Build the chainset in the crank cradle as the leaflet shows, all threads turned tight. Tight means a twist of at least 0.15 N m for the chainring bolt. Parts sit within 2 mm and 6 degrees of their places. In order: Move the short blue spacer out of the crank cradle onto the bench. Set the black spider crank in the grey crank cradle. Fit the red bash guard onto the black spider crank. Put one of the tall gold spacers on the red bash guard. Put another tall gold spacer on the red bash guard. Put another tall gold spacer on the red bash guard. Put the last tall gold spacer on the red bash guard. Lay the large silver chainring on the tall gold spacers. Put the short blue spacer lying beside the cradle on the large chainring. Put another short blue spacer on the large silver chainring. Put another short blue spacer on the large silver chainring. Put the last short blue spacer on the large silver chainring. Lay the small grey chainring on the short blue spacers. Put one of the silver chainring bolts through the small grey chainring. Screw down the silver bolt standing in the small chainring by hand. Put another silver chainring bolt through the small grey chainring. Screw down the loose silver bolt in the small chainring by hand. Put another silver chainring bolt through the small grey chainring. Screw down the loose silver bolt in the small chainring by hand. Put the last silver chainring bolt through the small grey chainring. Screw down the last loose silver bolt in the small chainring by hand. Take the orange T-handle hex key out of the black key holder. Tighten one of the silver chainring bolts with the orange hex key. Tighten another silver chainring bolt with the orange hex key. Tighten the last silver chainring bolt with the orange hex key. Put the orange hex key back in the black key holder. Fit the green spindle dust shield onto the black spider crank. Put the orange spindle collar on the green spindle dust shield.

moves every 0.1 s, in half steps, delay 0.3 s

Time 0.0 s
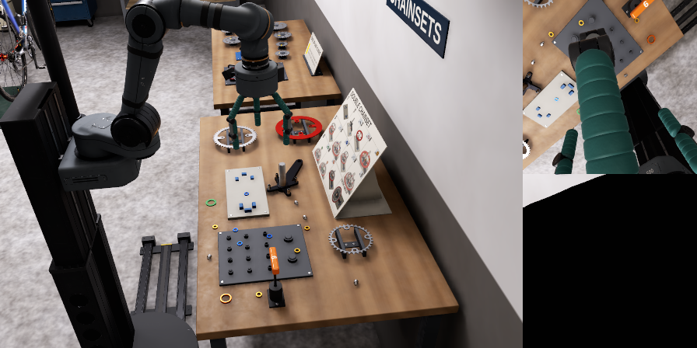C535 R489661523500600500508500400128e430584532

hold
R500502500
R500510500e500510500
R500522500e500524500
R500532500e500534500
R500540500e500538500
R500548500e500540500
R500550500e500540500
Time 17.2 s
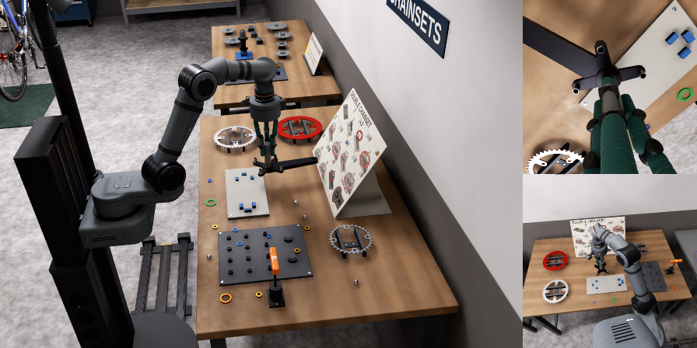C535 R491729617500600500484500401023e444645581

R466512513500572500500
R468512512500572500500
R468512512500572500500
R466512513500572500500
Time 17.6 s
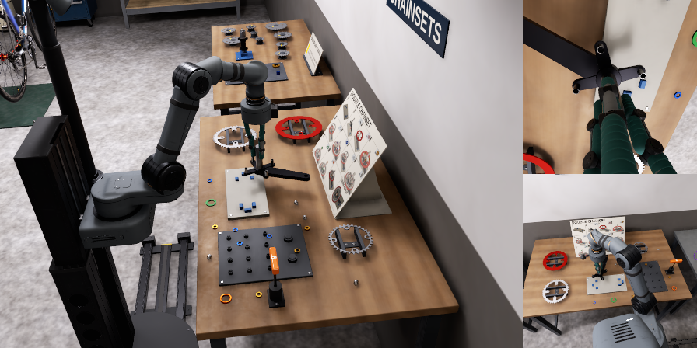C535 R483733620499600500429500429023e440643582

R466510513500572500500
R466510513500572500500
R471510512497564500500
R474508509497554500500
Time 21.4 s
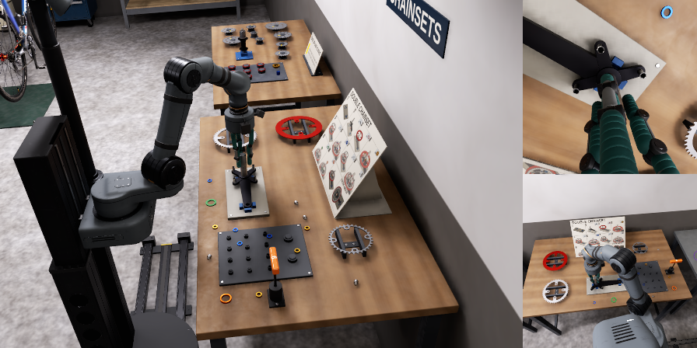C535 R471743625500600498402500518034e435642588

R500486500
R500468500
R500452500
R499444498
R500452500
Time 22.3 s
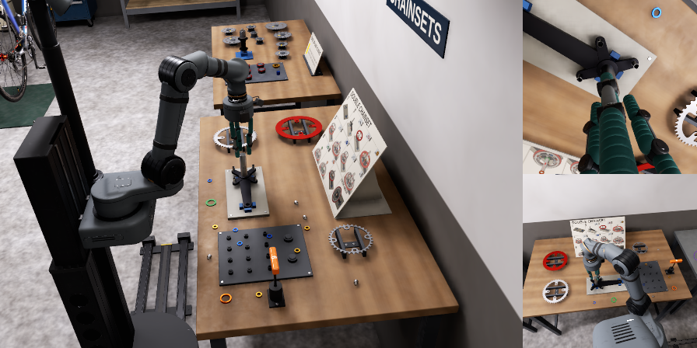C535 R471729625500600498402501518034e431639585

hold
B500502500
B500509500
B500519500
B500529500
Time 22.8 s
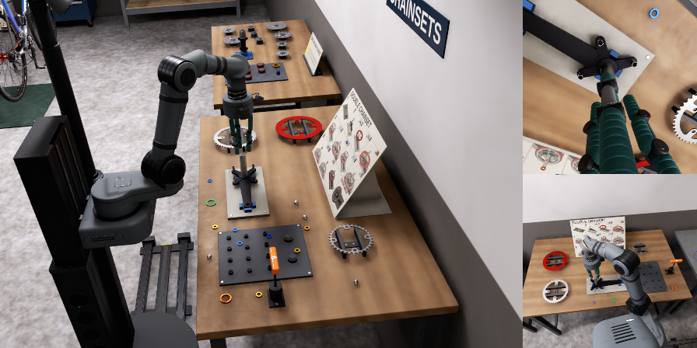C535 R471729625500600498402500518034e431639585

B500538500
B499546500
B499553500
B500559500
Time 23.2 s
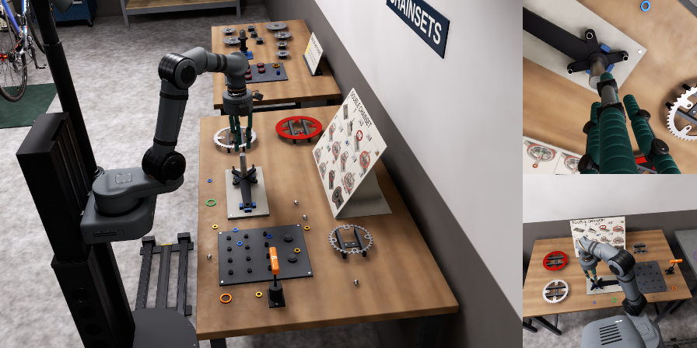C535 R470729637500600498402500518034e430639597

B500563500
B499566500
B499567500
B500566500
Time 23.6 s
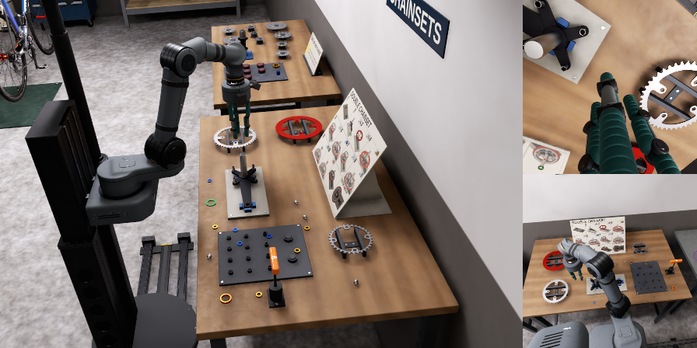C535 R468729662500600498402500518034e428639622

B500565500
B500562500
B499557500
B499551500
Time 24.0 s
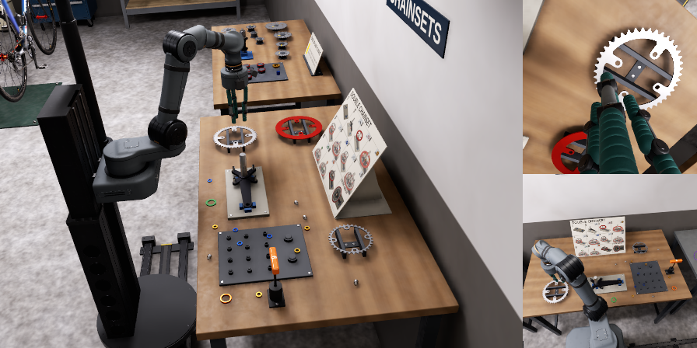C535 R466729688500600498402501518034e426639652

B500544500
B500536500
B500528500
B500518500
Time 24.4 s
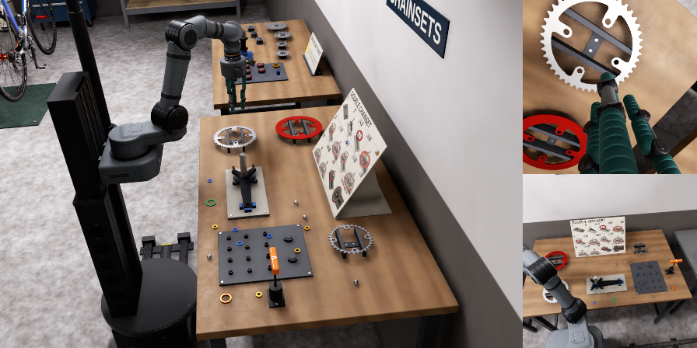C535 R464729713500600497402501518034e424639675

B500508500
hold
hold
hold
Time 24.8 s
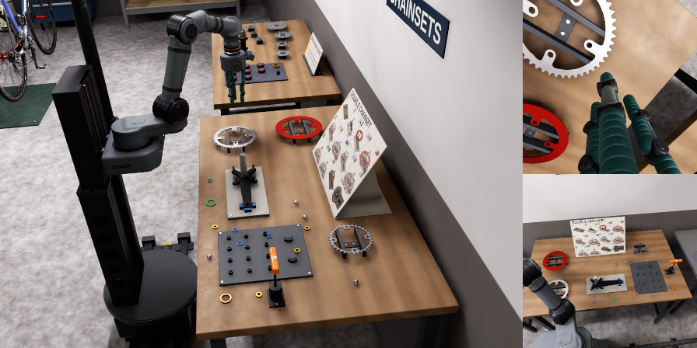C535 R463729724500600497402501518034e424639684

hold
R508504501500490500507
R521510500500478500500
R537516500500464500500
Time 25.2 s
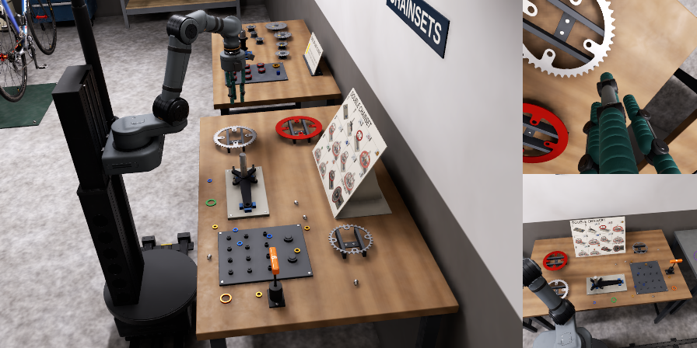C535 R463729723500600498402500518034e424639683

R550522500501450502500
R558526500501440502500
R565530499503434500500
R567530501503430500500
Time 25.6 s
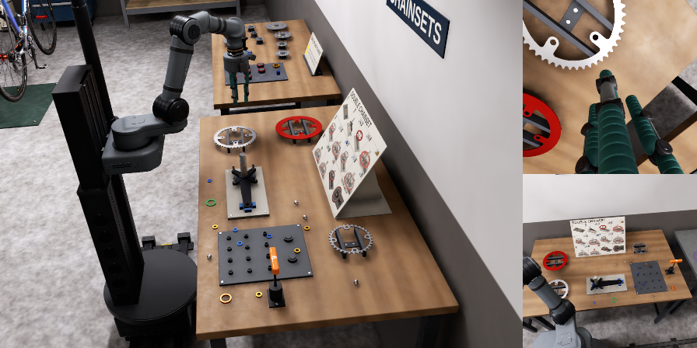C535 R469731724500600497400500497041e429642686

R567530501502430499500
R568530499502430499500
R568530499502428499500
R568530499502428499500
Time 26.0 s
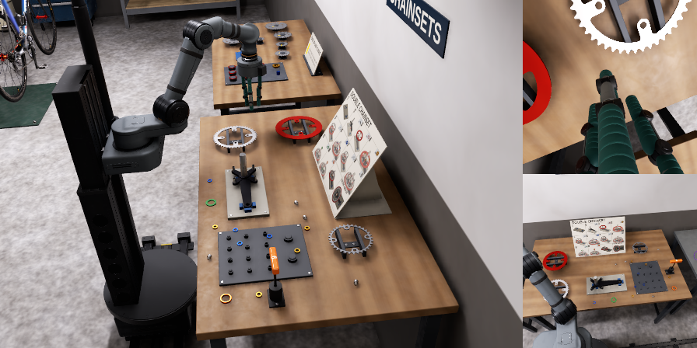C535 R483738724499600498414498448041e441650689

R565528502503430497500
R558526503503438497500
R551522501502448499500
R534518500502464499500
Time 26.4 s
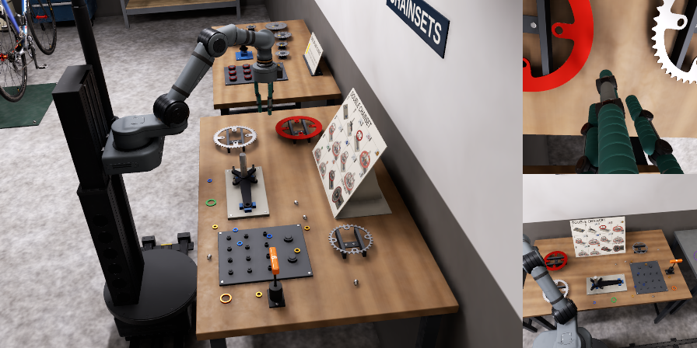C535 R498745723499600499453498412041e452660692

R520514501502478499500
R510506499
R503502500
hold
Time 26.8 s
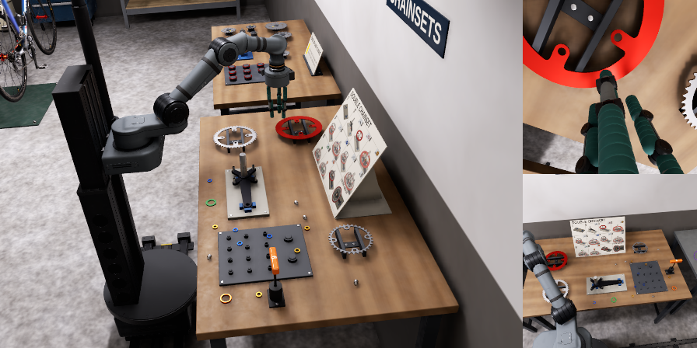C535 R507750724499600500486500401041e457667693

hold
R502510499500498500500
R503520497
R503524497
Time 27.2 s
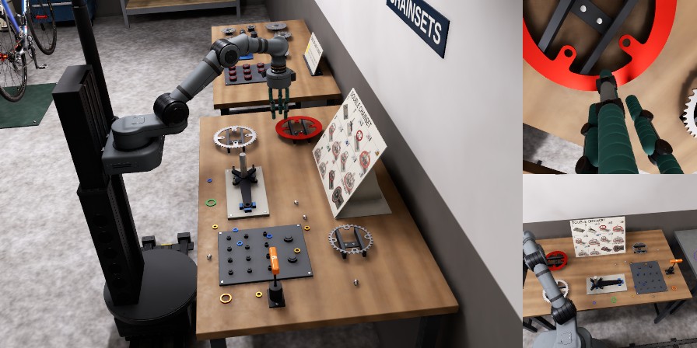C535 R508750724500600500488500401041e458667693

R502522499
R500518500
R500514500
hold
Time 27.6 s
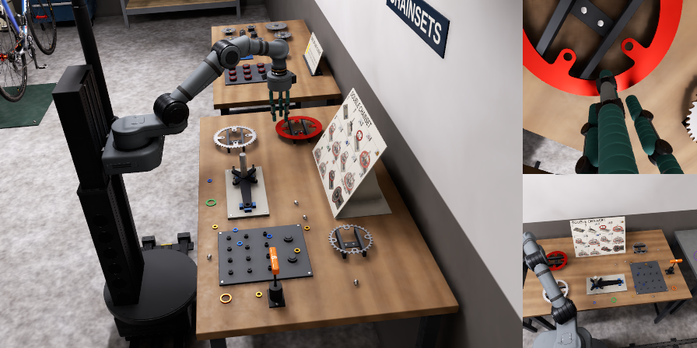C535 R508754723500600500489500401041e459669693

hold
hold
hold
R501500502500500500460
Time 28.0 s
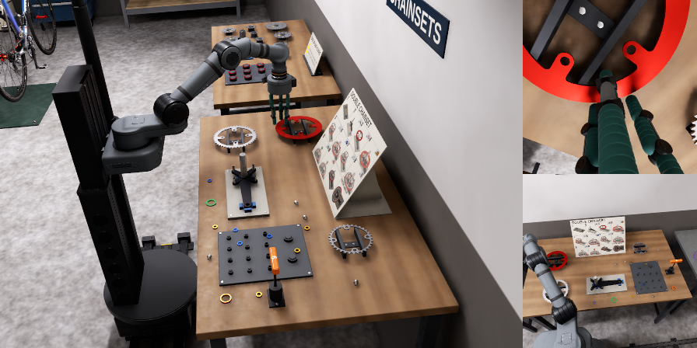C535 R508757723500600500489500401041e459669693

hold
hold
hold
hold
hold
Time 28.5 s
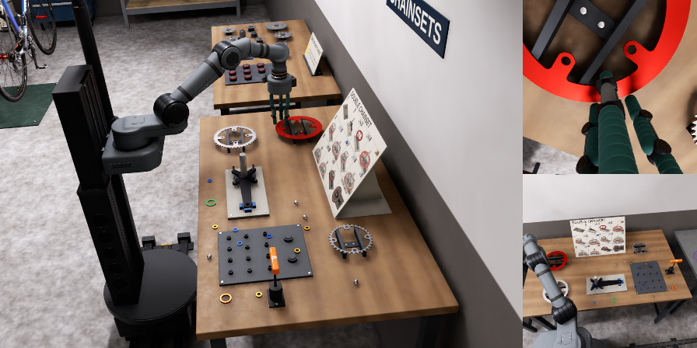C535 R508757723500600500489500401033e459670693

hold
hold
R499484498
R496466493
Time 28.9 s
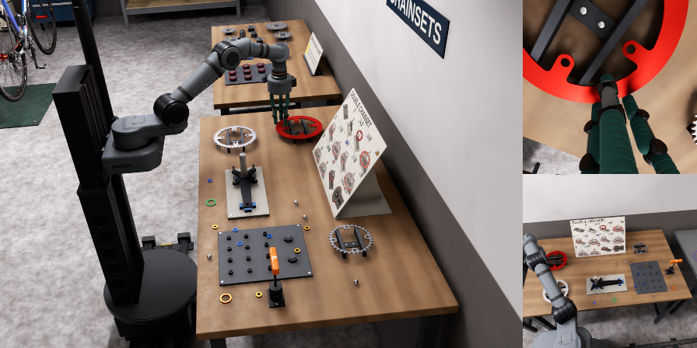C535 R508757723500600500489500401031e459670693

R485454473500506500500
R473450450500514500500
R460446426500522500500
R449446410498528501500
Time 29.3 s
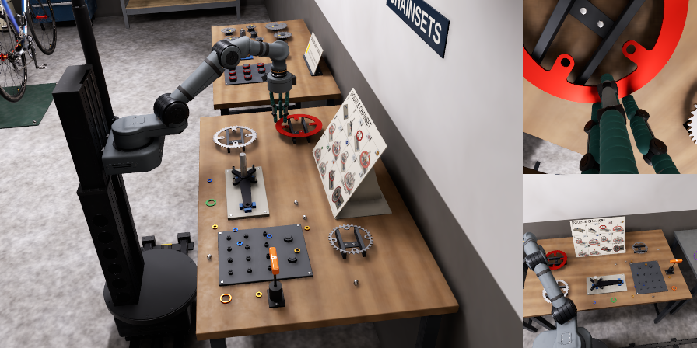C535 R507751721500600500487500401031e457665691

R442454399498530501500
R440464393498532501500
R440470391497532503500
R439468392498532504500
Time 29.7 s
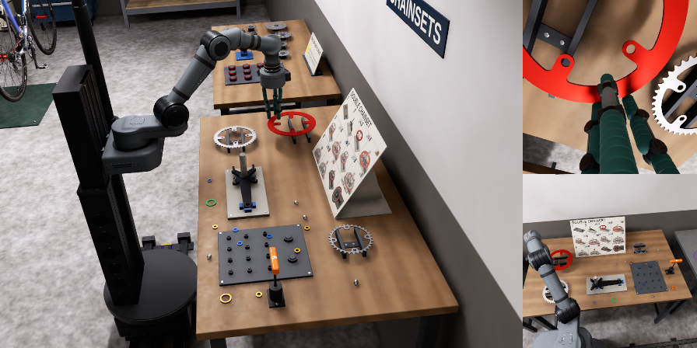C535 R499741705501600501471501404031e446649675

R440466393500532503500
R440468393498532501500e435472427
R440480391497532503500
R440494391497532503500
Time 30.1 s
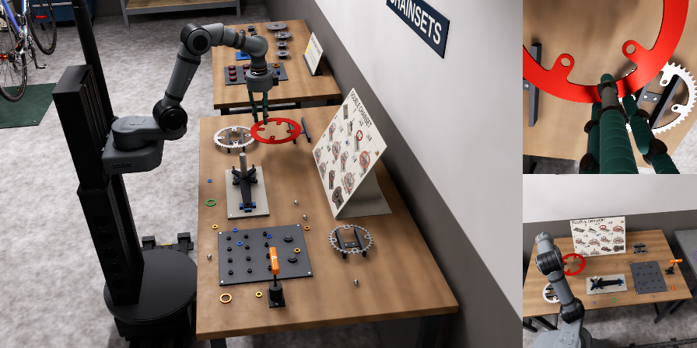C535 R484732679501600501446502416031e431639658

R445510399498532501500
R451526413498530501500
R469550442497518503500
R488570476
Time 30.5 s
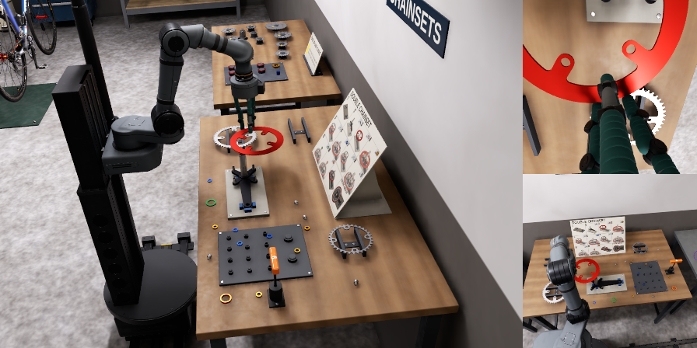C535 R473730658501600501430501429031e416635644

R499564496
R501542502
R500518500
hold
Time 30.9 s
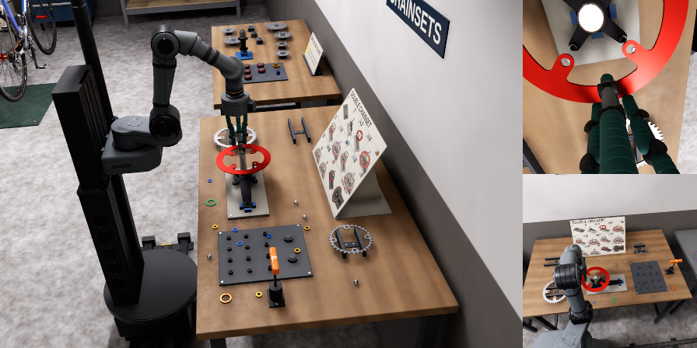C535 R467742648499600500422500437031e419636642

hold
hold
R500500500
R499504498
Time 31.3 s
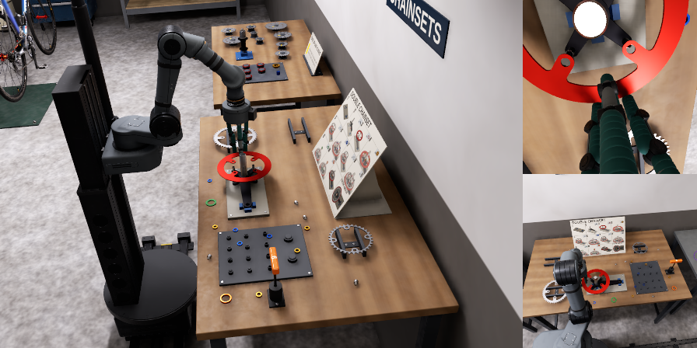C535 R467746648500600500422500437031e420636642

R499508498500502500500
R500510497
R500508497499502498500
R500508500499502498500
R501506502
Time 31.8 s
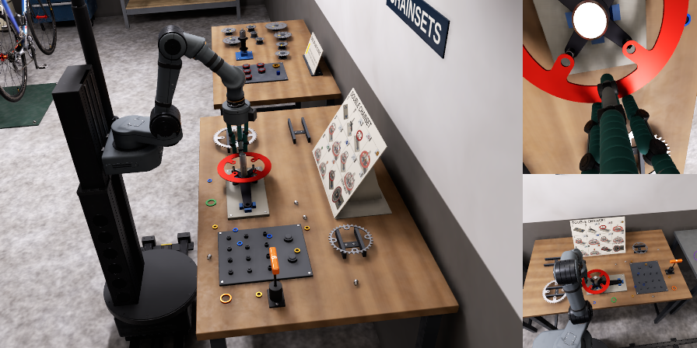C535 R467747648500600500422500438031e421636642

R500506500498502501500
R500508500
R500508500499502498500
R500506500
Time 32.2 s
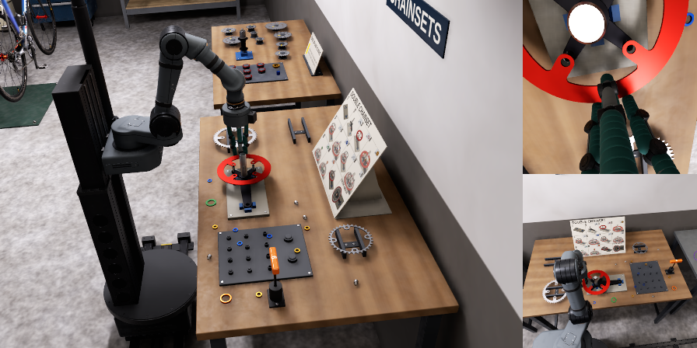C535 R467749648500600500421500439031e422637642

R500504500
R500504500
hold
R500502500
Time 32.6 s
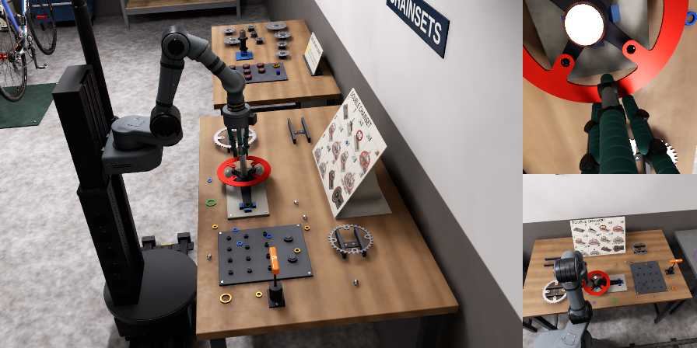C535 R467751648501600500420500440031e423637643

R500502500
R500504500
R500506500
R500506500
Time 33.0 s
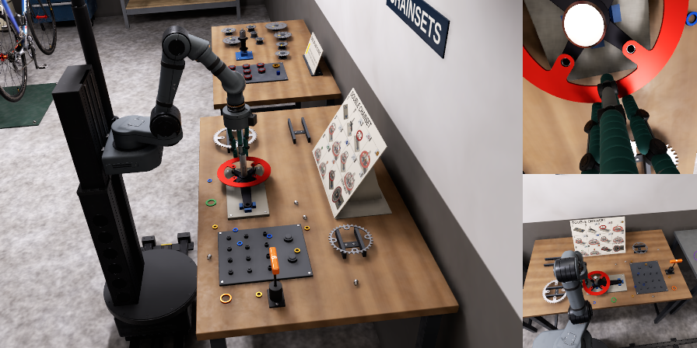C535 R467752648500600500420500439031e424637643

R500508500
R500508500
R500508500
R499508498
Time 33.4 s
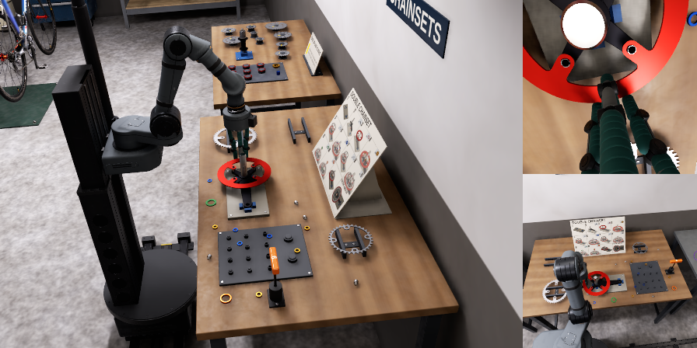C535 R467753648500600500420500439031e425637643

R499506498
R500504500
R500504500
R500504500
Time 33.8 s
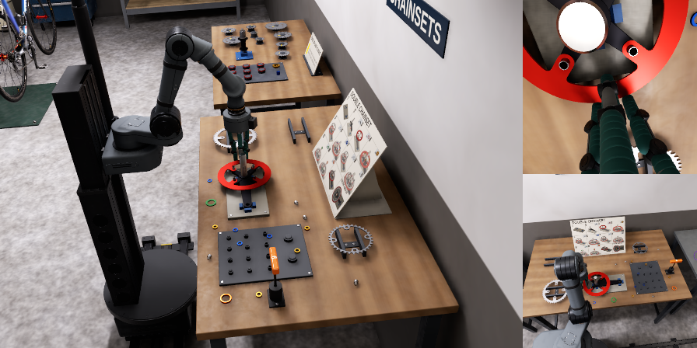C535 R467755647501600500420500439031e426638643

R500500500
hold
hold
hold
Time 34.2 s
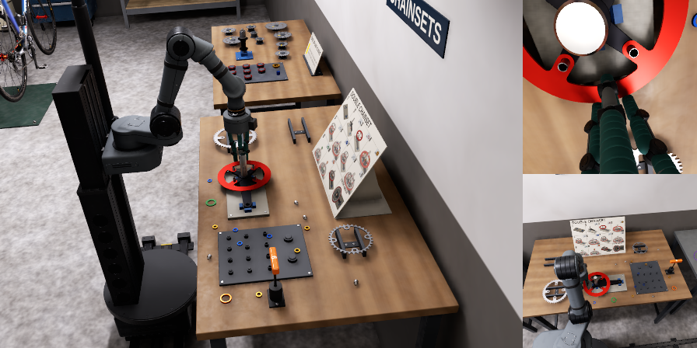C535 R467756648500600499420500439031e427638643

hold
hold
R500500500500500500510
R500500500500500500507
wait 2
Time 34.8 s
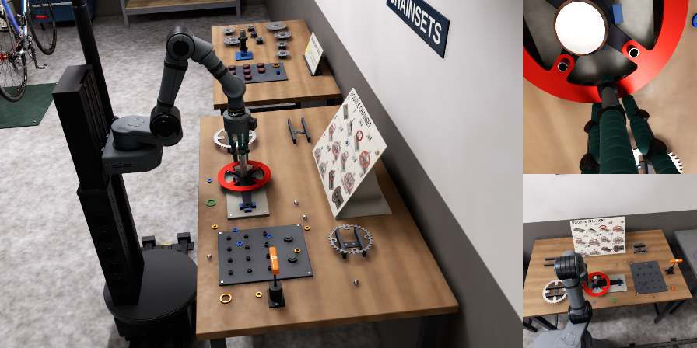C535 R467756648500600500420500439031e427638643

hold
hold
R499482498
R499460496500500500485
R496438483
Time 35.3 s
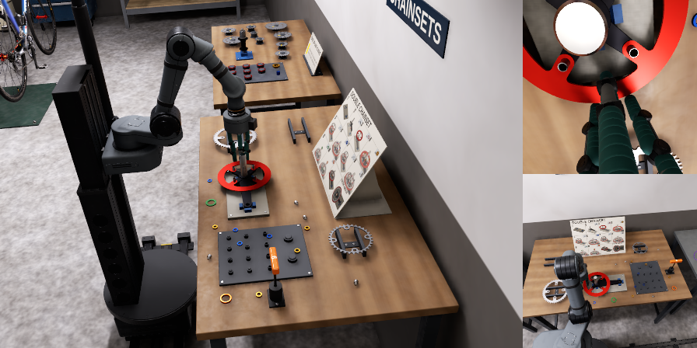C535 R467756648500600499420500439038e427638643

R493422467501502502500
R491408453
R488406437500504500500
R480436412500506500500
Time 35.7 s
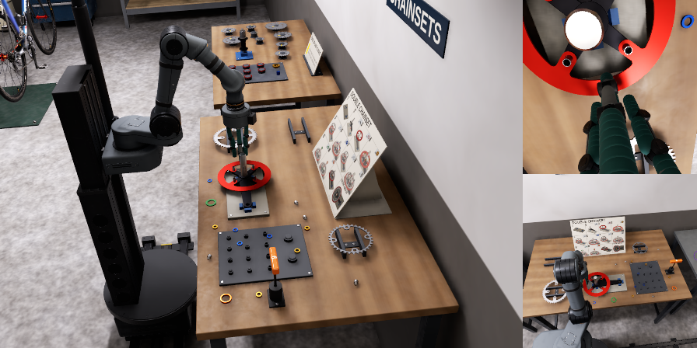C535 R467745645501600500420500440026e417635640

R474472390500506503500
R475500379500506503500
R475520379498506501500
R476536383498506501500
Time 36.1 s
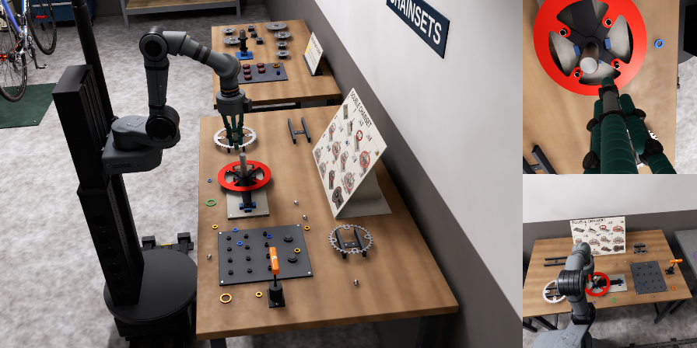C535 R463729629501600500418501442023e406634633

R477548388498506501500
R477552388497506500500
R477550388497506500500
R475548387499508498500
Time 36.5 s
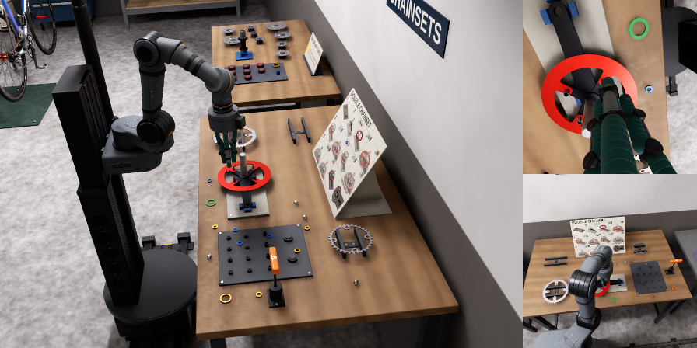C535 R458734603500600501416500446023e409636621

R476548389499506498500
R480544396497504500500
R483540409497506500500
R489530438
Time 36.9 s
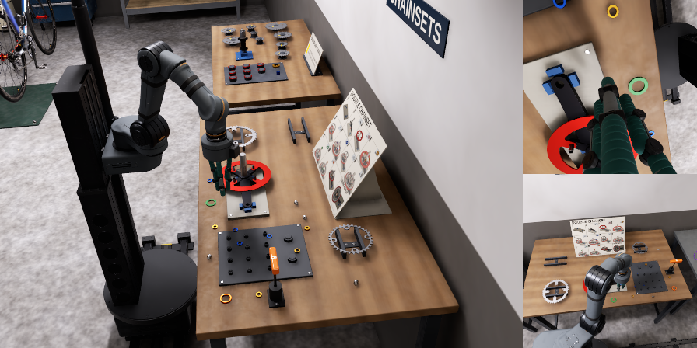C535 R452745578500600501413500450023e413640605

R494522463
R498512483
hold
hold
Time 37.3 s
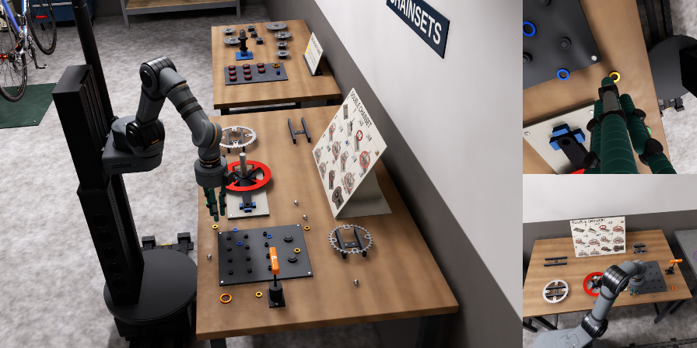C535 R449753561499600501412500453023e415645594

hold
hold
R494510505
R488520508
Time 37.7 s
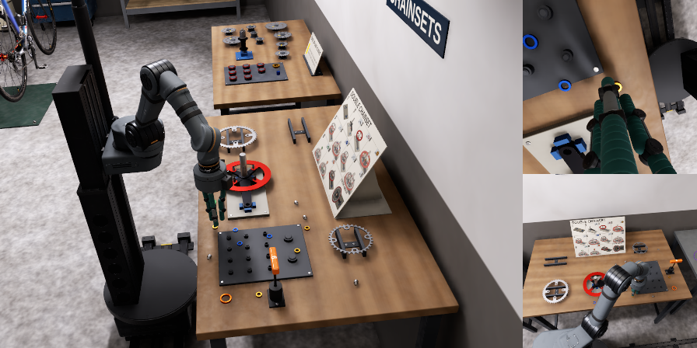C535 R448754560500600500412500453023e416645594

R488524508
R491522505
R494518502
R498516501
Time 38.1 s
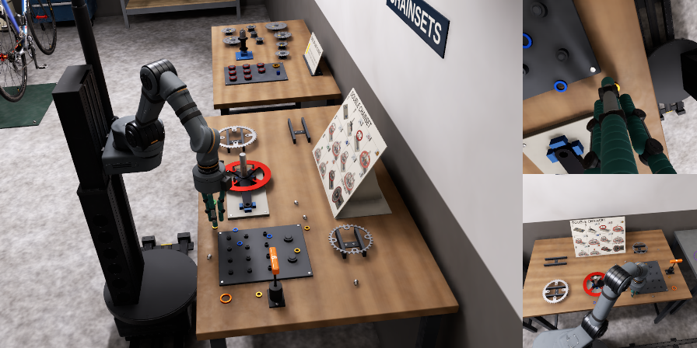C535 R447757561500600500412500453023e416645594

R500516500
R500514500
R500508500
hold
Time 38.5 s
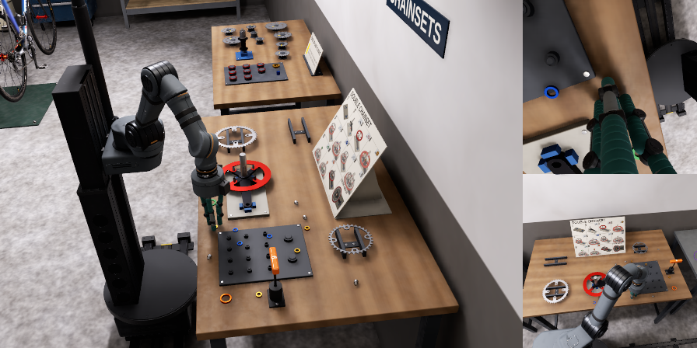C535 R446762562500600500412500453023e417647592

hold
R500500500500502500491
R500498500
hold
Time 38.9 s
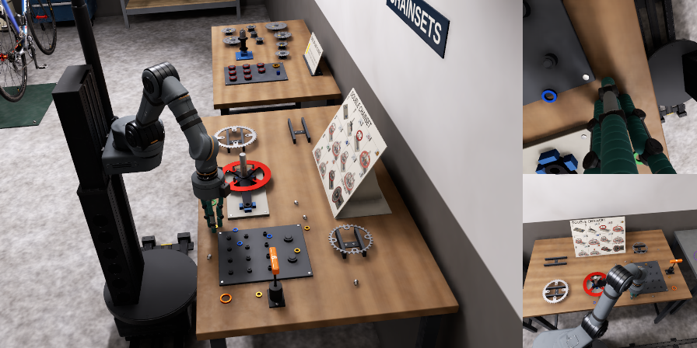C535 R446763561500600500412500453023e417647592

hold
R500500500500500500495
hold
hold
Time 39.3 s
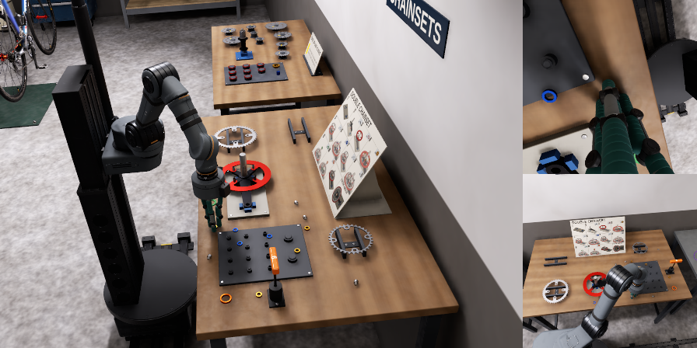C535 R446762561500600500412500453016e417647592

hold
R501484502
R502468506
R509464526500504500500
R516468552500508500500
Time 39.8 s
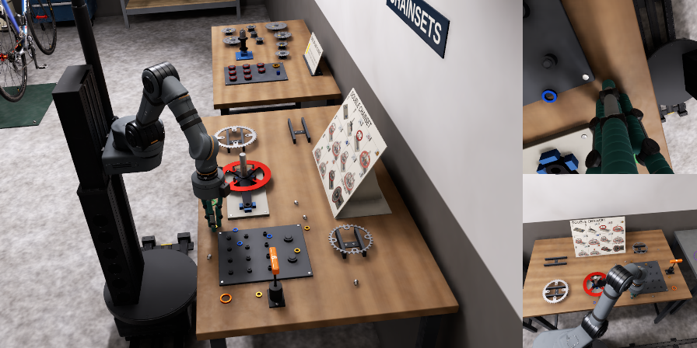C535 R446760562500600500412500453016e416646593

R524472580500512500500e494478555
R529474599501516502500e498478562
R530474606503518500500
R532476607503518500500
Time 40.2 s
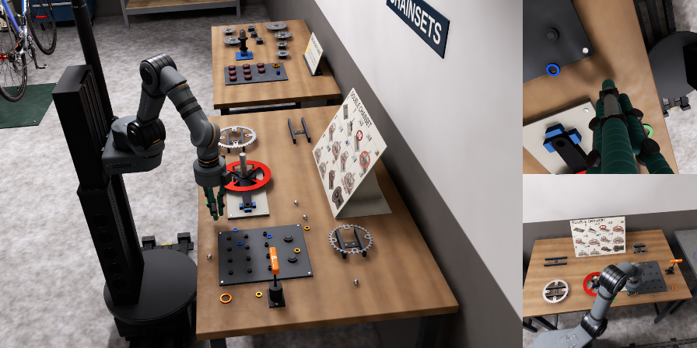C535 R450753575500600499408500460016e414641602

R532476607501518502500
R532476605501518502500
R527478593503516500500
R524482577502514499500
